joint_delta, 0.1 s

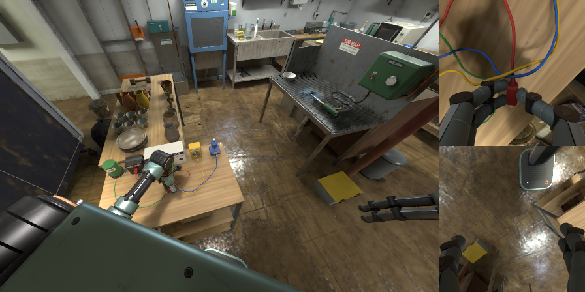R joints 13 120 139 -60 77 132, 314 -327 488, 0 0 -100, 0 100 0, 126, tips 0 -75 146, 12 74 147, -12 74 147. L joints -8 26 104 23 -102 68, 349 370 93, -12 6 -99, -47 -88 0, 9, tips 0 14 143, 12 -12 146, -12 -12 146. Torso joints 927. Base. Camera 125 24 824, 61 20 -77, 31 -95 0

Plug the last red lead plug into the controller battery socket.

R502498501499502501500 L529476481454504301491t500462473i500533480m500535479 B500500500
